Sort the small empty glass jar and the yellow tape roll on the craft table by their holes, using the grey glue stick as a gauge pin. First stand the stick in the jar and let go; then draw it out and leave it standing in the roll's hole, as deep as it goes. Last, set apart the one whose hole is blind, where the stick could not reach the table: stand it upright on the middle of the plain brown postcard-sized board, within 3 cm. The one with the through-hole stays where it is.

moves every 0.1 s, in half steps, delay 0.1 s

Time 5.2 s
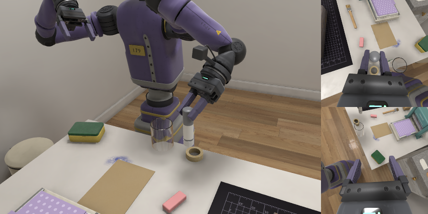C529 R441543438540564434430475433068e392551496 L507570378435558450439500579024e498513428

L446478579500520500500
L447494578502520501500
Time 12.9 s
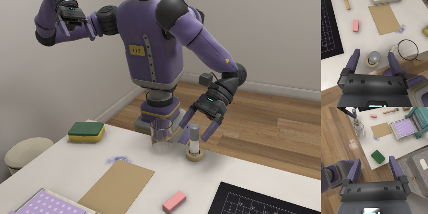C529 R441543438540564434430475433068e392551496 L514592384436558449437500578067e506526418

hold
L511484509
L520466520
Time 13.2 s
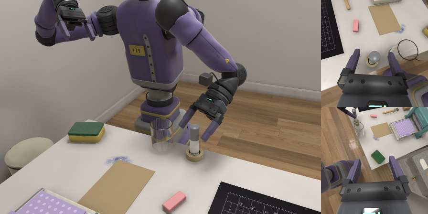C529 R440543438540564434430475433068e392551496 L515591384436558449437500578067e507525418

L520452539500504500500
L510448554501510498500
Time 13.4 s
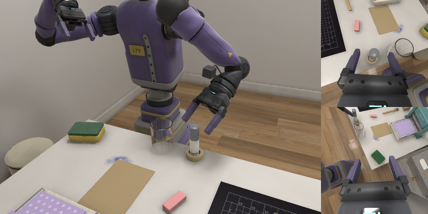C529 R441543438540564434430475433068e392551496 L518586388436558450438500578067e507522420

L477464561501512498500
L444490564501512498500
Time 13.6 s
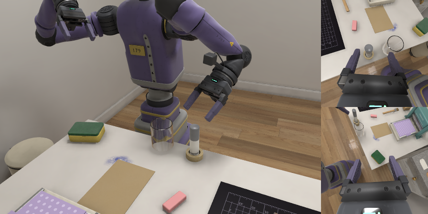C529 R441543438540564434430475433068e392551496 L516582395435559452441500581067e504518422

L440518556501512498500
L450538544503512499500
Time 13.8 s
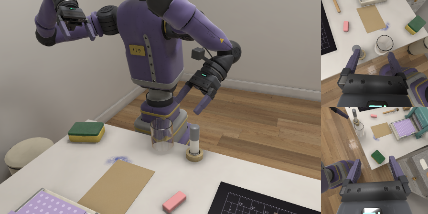C529 R440543438540564434430475433068e392551496 L509583401433559455444501583067e499518424

L471542526502508501500e488526492
L490534512e500524488
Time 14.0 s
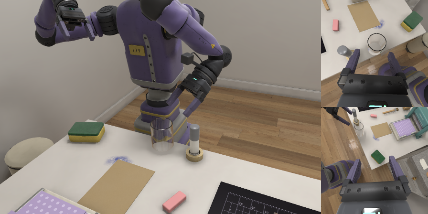C529 R440543438540564434430475433068e392551496 L505588404432560457447500585067e498521423

L500518507e500514493
Le498504499
